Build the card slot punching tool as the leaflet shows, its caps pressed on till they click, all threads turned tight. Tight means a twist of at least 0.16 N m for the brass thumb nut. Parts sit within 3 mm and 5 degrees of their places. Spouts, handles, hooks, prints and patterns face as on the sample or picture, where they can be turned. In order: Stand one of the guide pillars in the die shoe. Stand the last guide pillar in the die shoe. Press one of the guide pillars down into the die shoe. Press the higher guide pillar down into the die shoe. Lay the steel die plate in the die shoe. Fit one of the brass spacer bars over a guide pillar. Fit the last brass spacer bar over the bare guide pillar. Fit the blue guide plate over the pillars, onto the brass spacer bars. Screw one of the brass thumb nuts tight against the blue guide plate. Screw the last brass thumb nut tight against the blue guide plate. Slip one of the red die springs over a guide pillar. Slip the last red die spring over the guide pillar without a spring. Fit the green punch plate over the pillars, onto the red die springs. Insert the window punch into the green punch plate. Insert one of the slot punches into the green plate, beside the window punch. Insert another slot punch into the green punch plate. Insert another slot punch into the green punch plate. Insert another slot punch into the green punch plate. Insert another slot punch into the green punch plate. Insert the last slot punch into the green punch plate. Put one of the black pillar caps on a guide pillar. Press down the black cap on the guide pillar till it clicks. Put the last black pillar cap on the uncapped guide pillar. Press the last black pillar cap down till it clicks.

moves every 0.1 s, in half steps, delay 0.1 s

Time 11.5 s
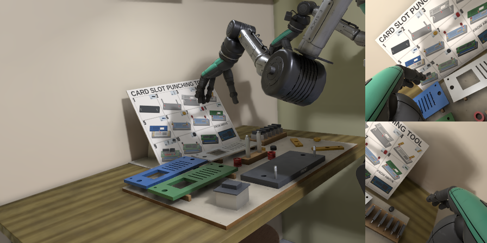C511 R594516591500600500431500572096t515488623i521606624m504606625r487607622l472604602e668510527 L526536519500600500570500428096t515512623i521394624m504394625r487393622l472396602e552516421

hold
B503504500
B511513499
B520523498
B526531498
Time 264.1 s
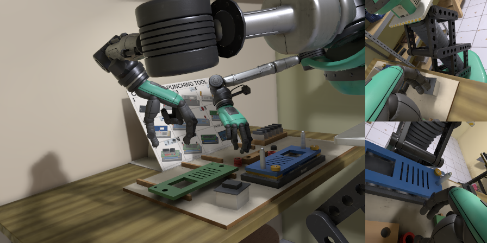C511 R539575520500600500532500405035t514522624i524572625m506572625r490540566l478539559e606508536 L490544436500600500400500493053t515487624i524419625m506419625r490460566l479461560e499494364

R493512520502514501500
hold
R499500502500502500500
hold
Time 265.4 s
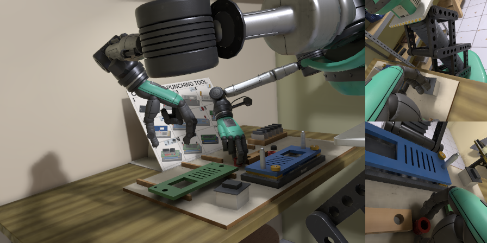C511 R537585523500600500523500403035t514522624i524572625m506572625r490540566l478539559e605512533 L489544436500600500400500493053t515487624i524419625m506419625r490460566l479461560e499494364

Rt501511500i500489500m500489500
R500500500t501504499i499498499m500498499
Rt501508498i499496499m500496498r500501498l501501498
Rt501511497i499496499m500495498r500500497
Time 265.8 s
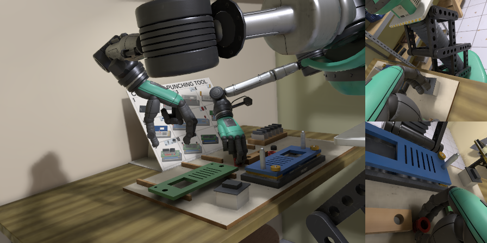C511 R537585524500600500523500403021t515529624i524565625m506566626r490540566l478539559e605512533 L490544436500600500400500493053t515487624i524419625m506419625r490460566l479461560e499494364

Rr500500497l501501497
Rt500509498r500500497
Ri499495498r500500497l500500498
Rt500510497m500494498r500500497l500500498
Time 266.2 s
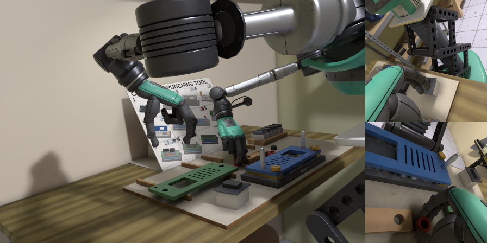C511 R537585523500600500523500403019t516531624i524564625m506565625r490540562l479540556e605512533 L490544436500600500400500493053t515487624i524419625m506419625r490460566l479461560e499494364

Rr500500497l500500498
hold
R501490498i500495499r500501497l500501498
R502476497500502500500
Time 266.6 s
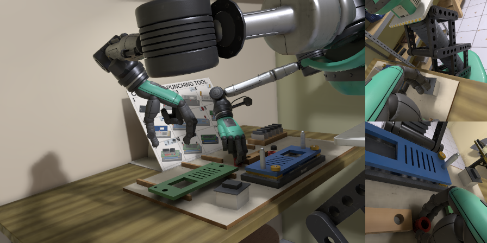C511 R537585523500600500523500403019t515531624i523564625m507565625r490540559l479540554e605512533 L490544436500600500400500493053t515487624i524419625m506419625r490460566l479461560e499494364

R505462486500508500500
R510452467500518500500r499501499l500501498
R516452449499528502500
R520456440499534502500e556482532
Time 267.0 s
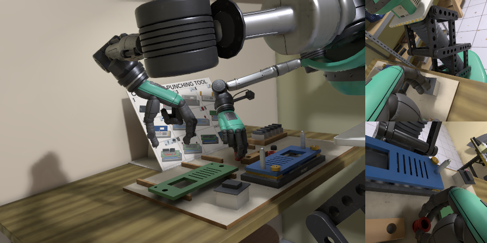C511 R538578520500600500517500401019t515531624i524564625m507565625r490541557l478541552e609510537 L489544436500600500400500493053t515487624i524419625m506419625r490460566l479461560e499494364

R520460437500536500500t501510498i499496499m499494498r500501499
R520462437498534499500
R520464437497534500500
R520462437497536500500
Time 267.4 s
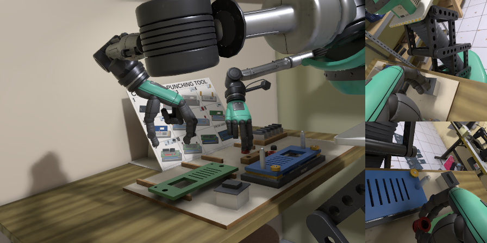C511 R543569505500600501489501401019t515531624i524564625m506565625r490542556l478542551e623506544 L490544436500600500400500493053t515487624i524419625m506419625r490460566l479461560e499494364

R520462437500536500500
R520462437500534500500e527476510
R518464439498534499500e523474510
R518468443498532499500e517476508
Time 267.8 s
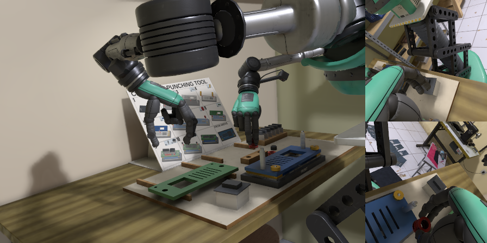C511 R547561492500600501464501407019t515531624i524564625m506565625r490542556l478542551e630501546 L490544436500600500400500493053t515487624i524419625m506419625r490460566l479461560e499494364

R515482454497526500500
R510500470497516500500
R504508485500508500500
R501506496
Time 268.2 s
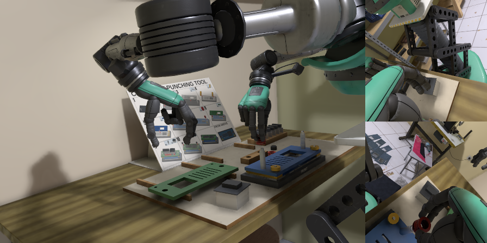C511 R549558484500600500449500414019t515531624i524564625m506565625r490542556l478542551e631499547 L490544436500600500400500493053t515487624i524419625m506419625r490460566l479461560e499494364

hold
hold
hold
R502502504498500499500
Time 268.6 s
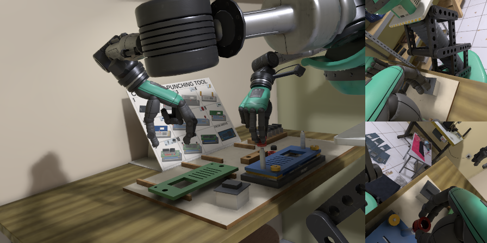C511 R549559483500600500449500414019t515531624i524564625m506565625r490542556l478542551e631499547 L490544436500600500400500493053t515487624i524419625m506419625r490460566l479461560e499494364

R502502507497500498500
hold
hold
R500500500
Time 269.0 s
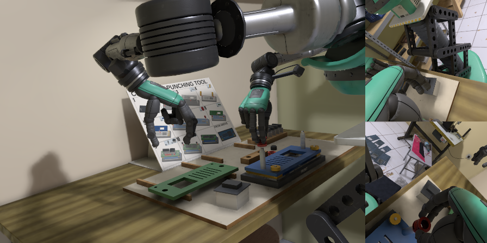C511 R549559484501600499449499414019t515531624i524564625m506565625r490542556l478542551e632500547 L490544436500600500400500493053t515487624i524419625m506419625r490460566l479461560e499494364

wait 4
R500500500498500499500
R500508500
R500516500
R500522500
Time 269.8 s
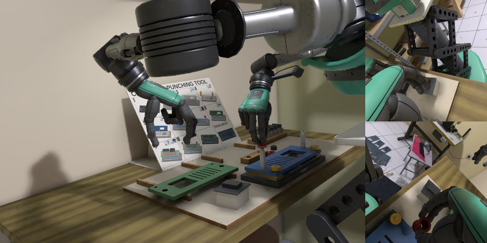C511 R549561484501600498449499414019t515531624i524564625m506565625r490542556l478542551e631501546 L490544436500600500400500493053t515487624i524419625m506419625r490460566l479461560e499494364

R500524500
R501530498
R501538498
R500542500
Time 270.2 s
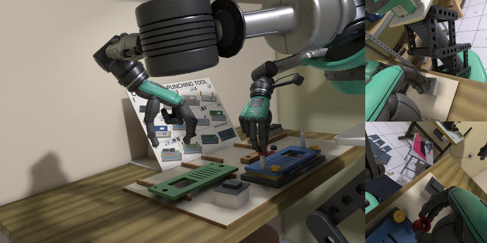C511 R549567484502600498449499414019t515531624i524564625m506565625r490542556l478542551e631503546 L490544436500600500400500493053t515487624i524419625m506419625r490460566l479461560e499494364

R500544500e495514496
R500536500
R501524498
hold
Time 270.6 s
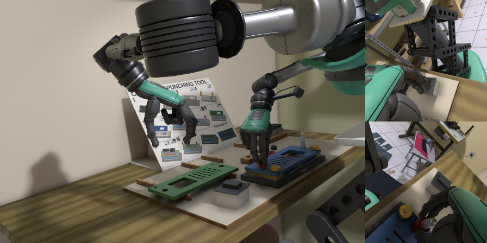C511 R549575484501600498449499414019t515531624i524564625m506565625r490542556l478542551e630506545 L490544436500600500400500493053t515487624i524419625m506419625r490460566l479461560e499494364

R502502501
hold
hold
hold
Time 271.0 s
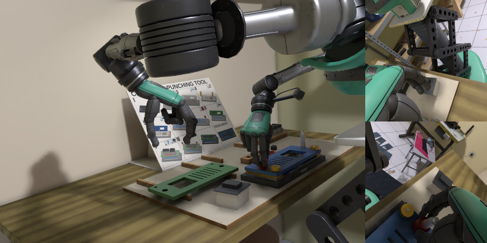C511 R549576484501600498449499414019t515531624i524564625m506565625r490542556l478542551e630507545 L490544436500600500400500493053t515487624i524419625m506419625r490460566l479461560e499494364

hold
hold
hold
hold
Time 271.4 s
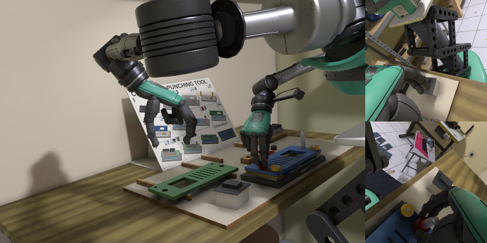C511 R549576484501600498449499414019t515531624i524564625m506565625r490542556l478542551e630507545 L490544436500600500400500493053t515487624i524419625m506419625r490460566l479461560e499494364

Rm500495498r500501500
Rt500505499i500498500m500498499
Rt500499500i500501500m500501500r500499500
Rr500499500
Rt500498500i500502500m500501500
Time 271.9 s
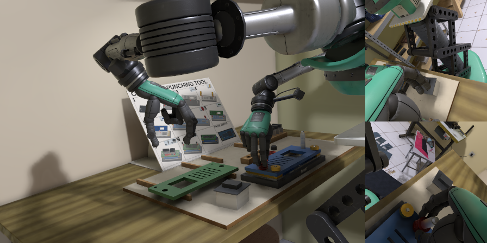C511 R549576484501600498449499414020t515530624i524565625m506566625r490543556l478542551e630507545 L490544436500600500400500493053t515487624i524419625m506419625r490460566l479461560e499494364

Rt500498500i500502500m500502500
Rt500497500i500503500m500503500
Rt500497500i500502500r500500501l500499501
Rt500497500m500501500r500499502
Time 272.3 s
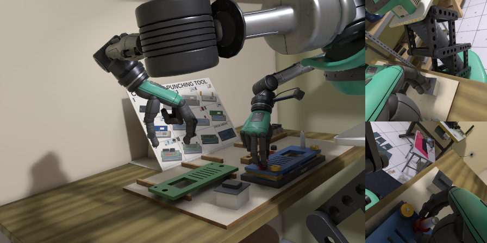C511 R549576484501600498449499414026t515527624i524568625m506569625r490542556l478542551e630507545 L490544436500600500400500493053t515487624i524419625m506419625r490460566l479461560e499494364

Ri500501500r500499506l500499504
Rr500499505l500499503 Lt500499500
R500488500l501499506 L508502509t500495500i500505500m501505500
R500472500r500500502l501499504 L520508523500498500500
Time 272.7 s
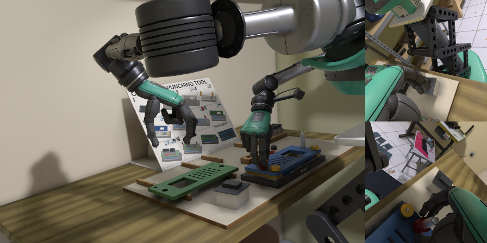C511 R549576484501600498449499414029t515525624i524569625m506569625r490541561l478540554e630507545 L490544436500600500400500493053t515487624i524419625m506419625r490460566l479461560e499494364

R502446501r500500502l501499504 L536516545500494500500t500495500i500505500m500505500
R502420504r500500502l500500502 L551522566500490500500t500496500i500505500m500505500
R511420528500496500500r500500502 L564526581500490500500t500496500
R525444564500492500500r500500502l500500501e547470510 L569528584500490500500i500502500m500502500
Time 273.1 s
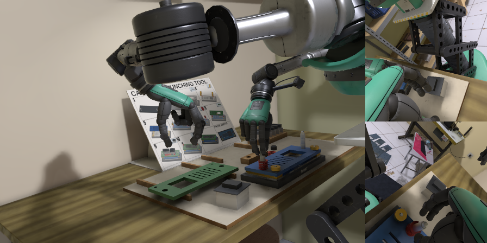C511 R550565485501600498449499414029t515525624i524569625m506569625r490541564l479539559e632503546 L497547445500600500401500489041t515481624i524425625m506426625r490460566l479461560e497497368

R537468590500490500500e561478508 L571530586502488501500t501489498i499505499m500505499r500500498l500499498
R541478598500490500500e562486504 L571530586502488501500t500498500i500502500m500501500r500500501l500499500
R543484600501488498500e557490500 L571530586503490500500t500501500i500500501r500500501
R542484601501488498500e551490498 L570528587503488500500i500498501m500498501r500500501l501500501
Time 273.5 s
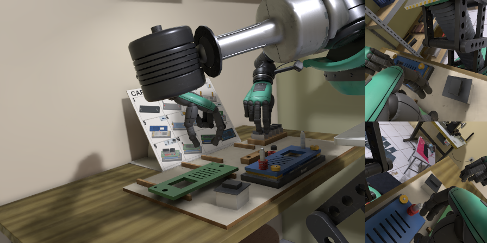C511 R556556501500600498454499411029t515525624i524569625m506569625r490541566l479539560e644498548 L511554463500600499402500481028t516474624i523430625m506430625r490460565l478461559e494504380

R542486601501488498500e544488498 L570528587502488501500i500499500
R542486601501488498500 L571530586502488501500m500499500e500526577
R542484601500488500500 L570528587502488501500e506522579
R542484601500488500500 L568530586503488500500e512524581
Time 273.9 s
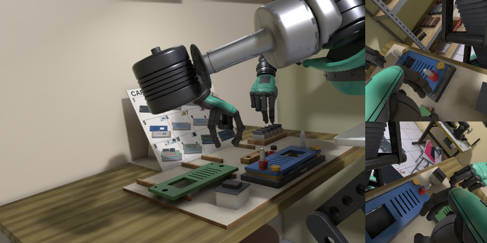C511 R565553522501600499462499407029t515525624i524569625m506569625r490541566l479539560e653496547 L526560481500600500404500473034t515478624i523428626m506428626r490460566l479461560e493510396

R540486600501488498500 L570530587503490500500
R540486600501490498500 L569532584502490501500
R540484600501490498500 L568530586502488501500
R542484601501488498500 L570530587502488501500
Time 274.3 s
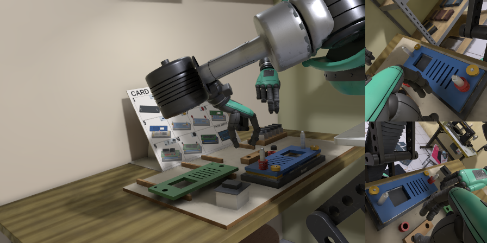C511 R574549544500600499470499405029t515525624i524569625m506569625r490541566l479539560e657495547 L541566500500600500406500466035t515478624i524428625m506428625r490460566l479461560e497515414

R542486601503488500500 L570530587503488500500e542516584
R542486601503488500500 L570530587503488500500e548512583
R541484598501488498500 L566530585502488501500e554510578
R540484600501488498500 L564528581502490501500e559510574
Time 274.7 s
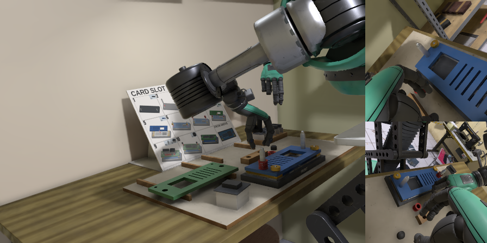C511 R583546565499600499478499402029t515525624i524569625m506569625r490541566l479539560e655494547 L556573518500600500409500458035t515478624i524428625m506428625r490460566l479461560e506519432

R538486599503488500500 L552522567502492501500
R538488593504490498500 L535518546502494501500
R529486574504492498500 L518510526
R519490552502494497500 L506504509
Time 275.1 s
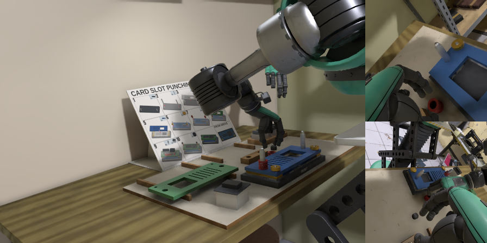C511 R592543586499600499486499401029t515525624i524569625m506569625r490541566l479539560e644492548 L568578532500600500412500453035t515478624i524428625m506428625r490460566l479461560e517521445

R510494527502496497500e457484498 L500500500
R502498511e480488497
hold
hold
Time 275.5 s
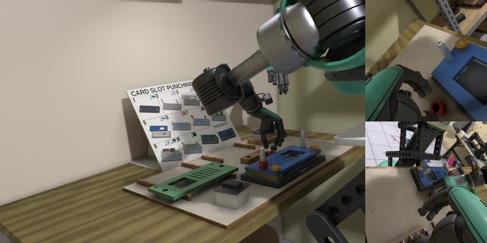C511 R595541593499600500489500401029t515525624i524569625m506569625r490541566l479539560e635490548 L568578534500600500412500453035t515478624i524428625m506428625r490460566l479461560e518521446

R500500500
hold
L500502500
L500516500500498500500
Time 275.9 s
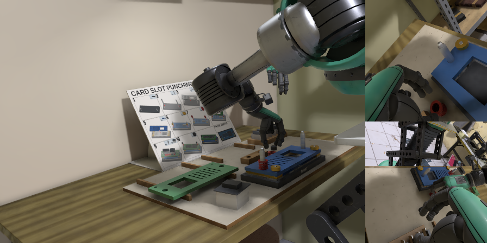C511 R595542593500600500489500401029t515525624i524569625m506569625r490541566l479539560e634490548 L568578534500600501412500453035t515478624i524428625m506428625r490460566l479461560e518521446

L499530502
L499536502
L500532500
L501518498
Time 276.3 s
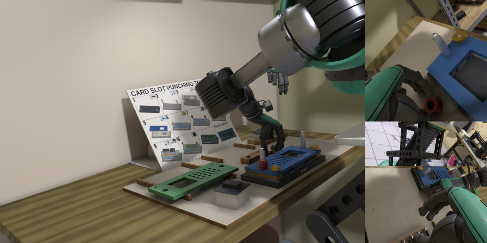C511 R595542593500600500489500401029t515525624i524569625m506569625r490541566l479539560e634490548 L568584534500600500412500452035t515478624i524428625m506428625r490460566l479461560e520523446

hold
hold
Lt500497500i500504500m500503500
Lt500492500i500509500m500509500
Lt500499500i500501500m500501500
